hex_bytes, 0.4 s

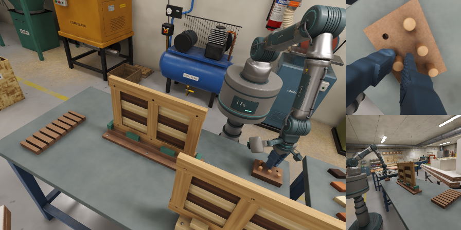R 532 719 579, 0 100 0, -94 -1 -33, 14. Base. Camera 1535, 7 63 78, 99 -10 0

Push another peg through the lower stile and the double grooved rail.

7339DF5B773498285EFEF800800800
